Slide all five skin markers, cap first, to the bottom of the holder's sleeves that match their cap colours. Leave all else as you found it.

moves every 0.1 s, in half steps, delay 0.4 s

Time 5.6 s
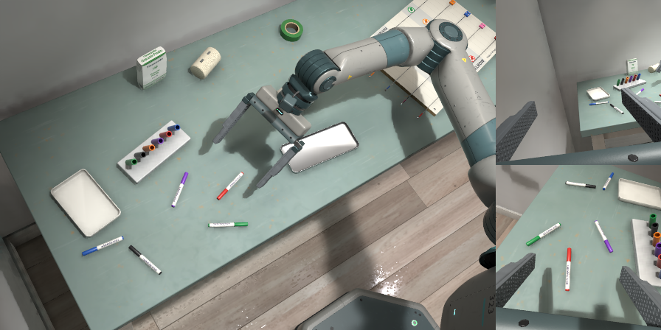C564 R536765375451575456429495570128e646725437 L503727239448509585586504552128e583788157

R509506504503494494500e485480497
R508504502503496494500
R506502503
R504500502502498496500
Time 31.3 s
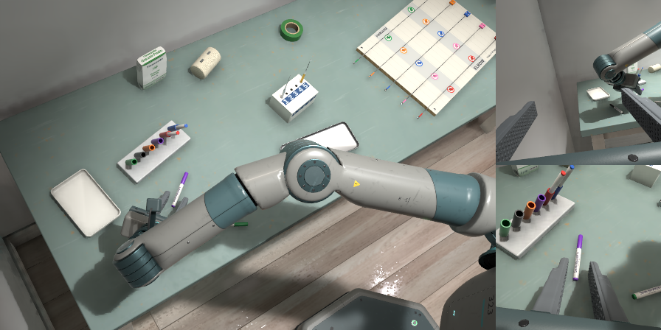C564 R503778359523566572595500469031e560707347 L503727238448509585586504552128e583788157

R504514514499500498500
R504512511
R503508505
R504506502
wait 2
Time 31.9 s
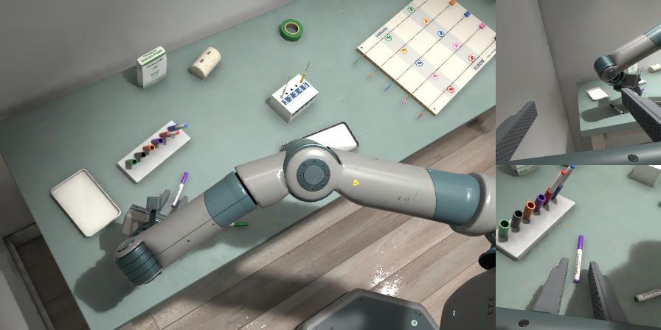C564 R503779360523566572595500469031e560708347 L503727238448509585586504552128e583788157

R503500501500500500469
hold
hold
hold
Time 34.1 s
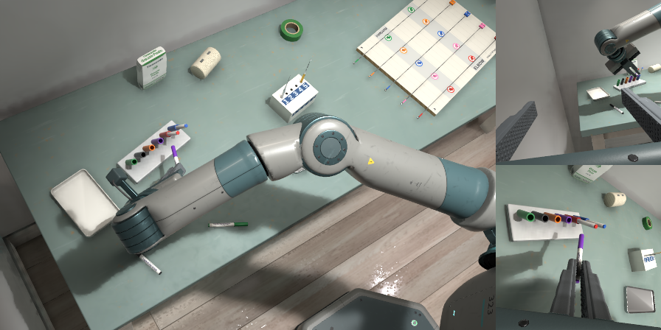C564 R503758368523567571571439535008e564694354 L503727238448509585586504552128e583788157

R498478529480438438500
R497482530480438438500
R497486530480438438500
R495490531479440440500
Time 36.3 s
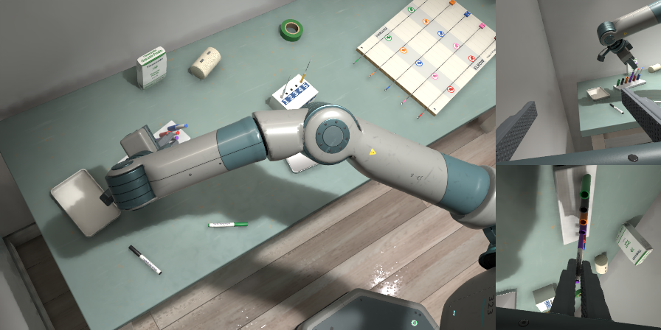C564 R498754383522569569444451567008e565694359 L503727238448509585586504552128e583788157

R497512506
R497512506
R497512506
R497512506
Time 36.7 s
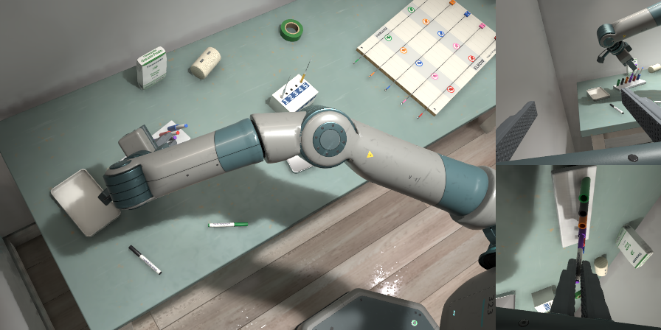C564 R498756384523569569444451567008e564696358 L503727238448509585586504552128e583788157

R498512508
R500512507
R500512507
R497512506
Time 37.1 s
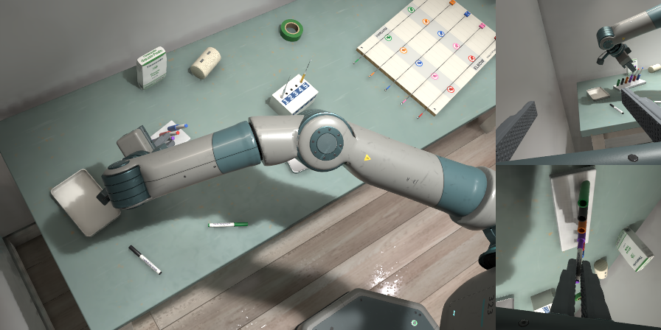C564 R497758385523569569444451567008e564698357 L503727238448509585586504552128e583788157

R497512506
R497512506
R497512506
R497514506
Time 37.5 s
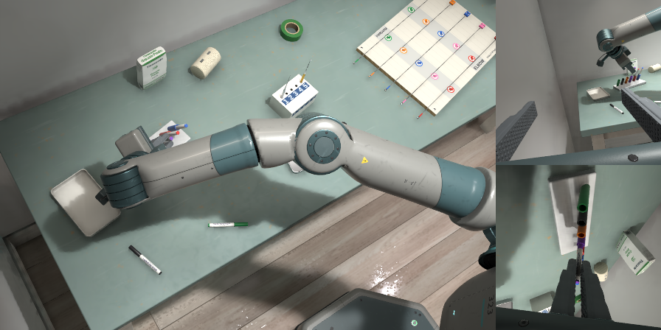C564 R496760385523569569444451567008e563700357 L503727238448509585586504552128e583788157

R499512505
R500508504
hold
hold
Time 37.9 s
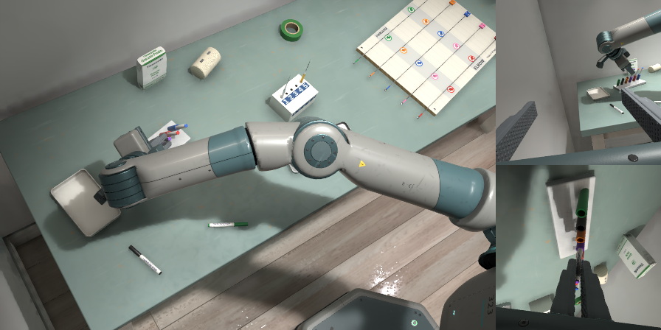C564 R495762386523569569444451567008e562702356 L503727238448509585586504552128e583788157

hold
R504500502
hold
hold
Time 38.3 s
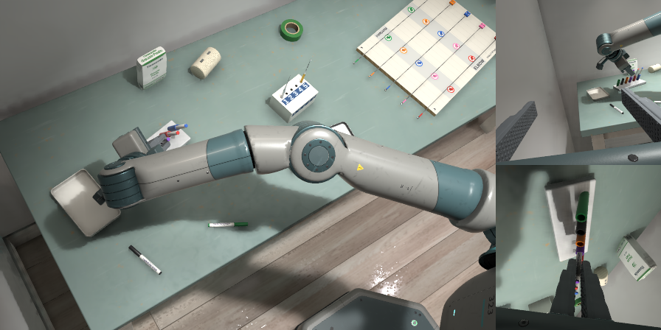C564 R494764387523568569444451567008e562704355 L503727238448509585586504552128e583788157

hold
R504500502500500500510
R503500501500500500507
hold
hold
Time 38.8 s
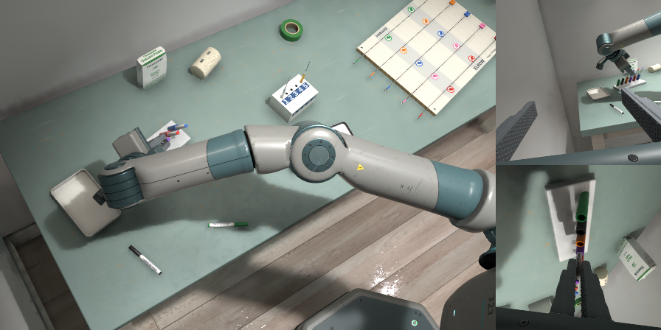C564 R494764387523568569444451567008e562704355 L503727238448509585586504552128e583788157

hold
hold
R504498502
hold
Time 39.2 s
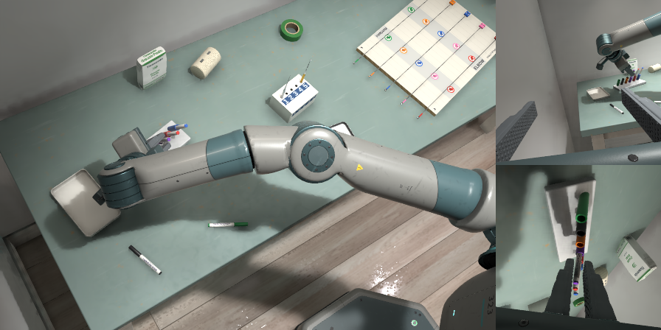C564 R494764387523568569444451567015e562704355 L503727238448509585586504552128e583788157

hold
R500490493
R500482484499498498500
R502476471492490491500
R506476464485480479500
R515482459474468464500
R521490457467458452500
R528496458461450446500
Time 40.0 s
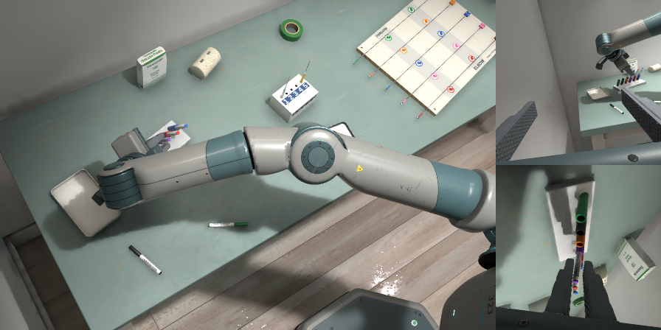C564 R494763386523568569444451567015e562704354 L503727238448509585586504552128e583788157

R533500457459446445500
R537502460457444446500
R537504460456442449500
R538504462455442452500
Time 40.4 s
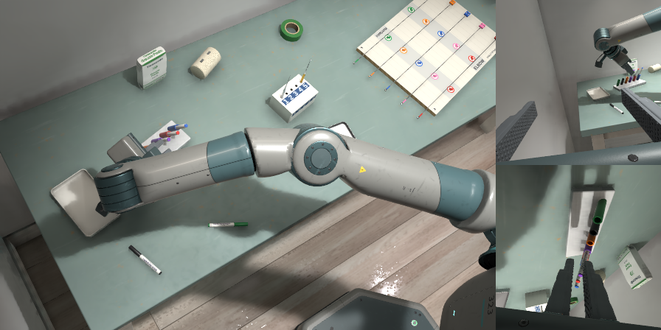C564 R495760380524572565428468562015e562701352 L503727238448509585586504552128e583788157

R539506461455440452503
R539508461454440453500
R539510461453438456505e505498520
R539512461451438459500e507494524
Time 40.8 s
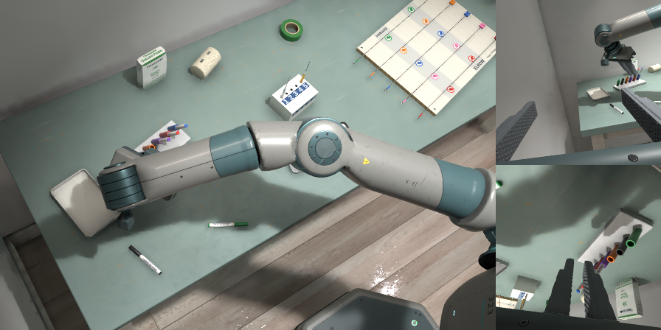C564 R499761373528578556408505540015e563699356 L503727238448509585586504552128e583788157

R540512462450438462504e509486523
R540512462451436464500e509490523
R541514464450436467503e509496527
R540516462449434469500e509504532
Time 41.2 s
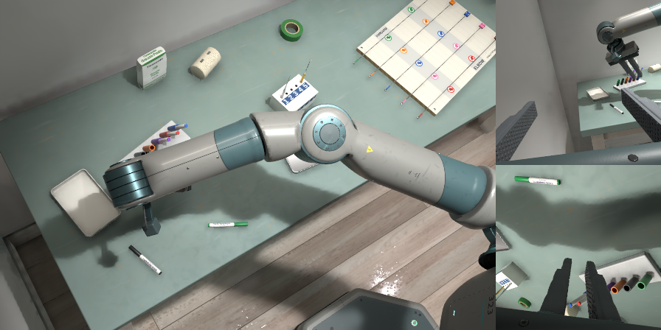C564 R505762366532583546406534504021e565698360 L503727238448509585586504552128e583788157

R540516462448434470500e513500530
R541518464447434473500e510502529
R541518464446432476500
R541520464446432479500
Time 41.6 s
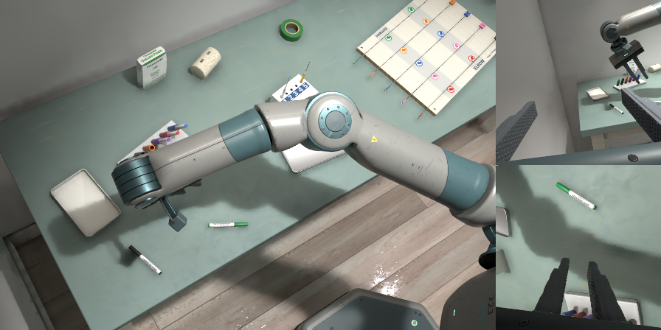C564 R511764360535587535421547462028e567695365 L503727238448509585586504552128e583788157

R541524464447432480500
R540528465446432483500
R538530466445434486500
R533530474452440489500
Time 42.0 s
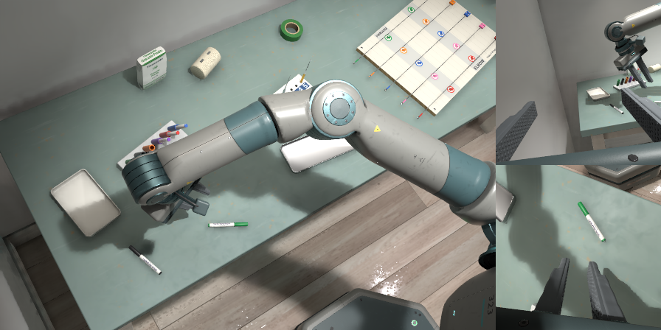C564 R516767354538590523449541425028e569694371 L503727238448509585586504552128e583788157

R529530478458450492500
R521530485472466496500
R517532490
R511524496493492500500
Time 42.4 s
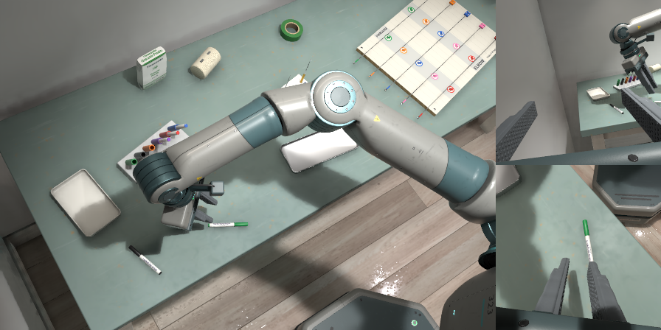C564 R522772349540591511484519403028e571699378 L503727238448509585586504552128e583788157

R508514498
hold
hold
hold
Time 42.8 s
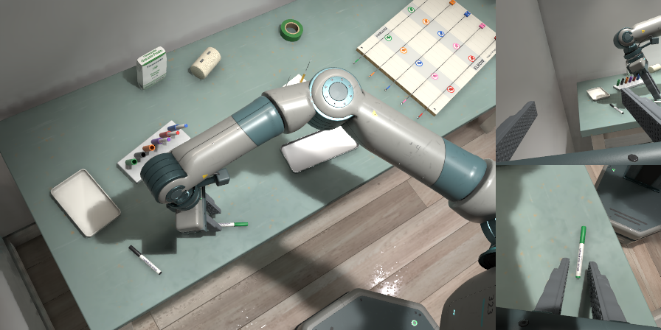C564 R526777346542591504507501400028e572704382 L503727238448509585586504552128e583788157

R507504500
R512512500
R513516502
R508514502
R505510501
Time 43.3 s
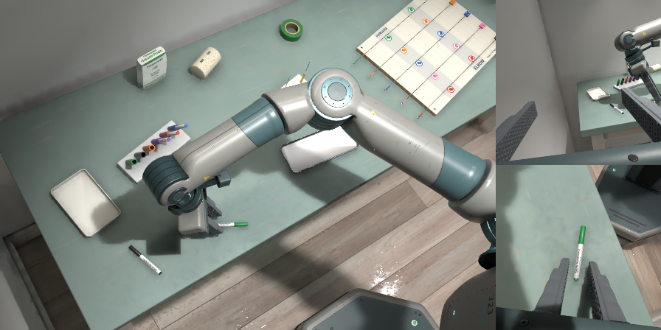C564 R526779345542591504508500400028e572705383 L503727238448509585586504552128e583788157

R503508501
hold
hold
hold
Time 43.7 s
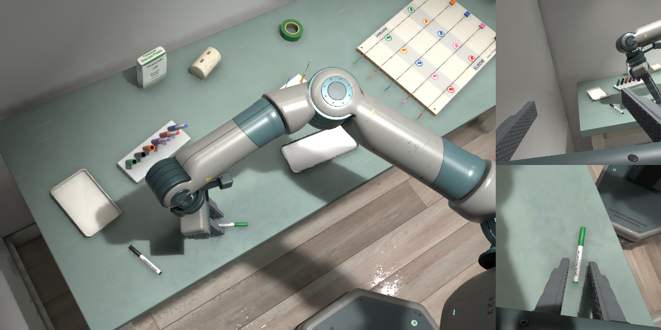C564 R528781345542591504508500400028e573706384 L503727238448509585586504552128e583788157

R503498501500500500472
hold
hold
hold
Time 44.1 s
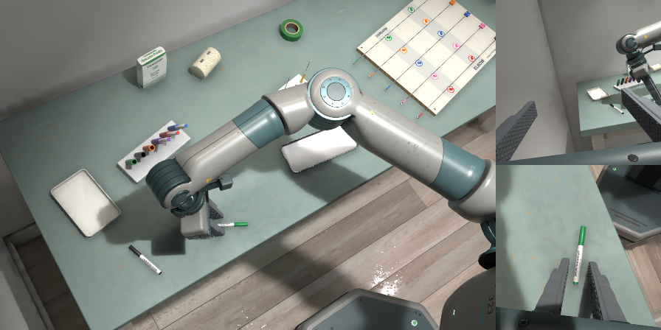C564 R528782345542591504508500400028e573707384 L503727238448509585586504552128e583788157

hold
hold
R499478503500504500500e499486494
R496458505501510502500
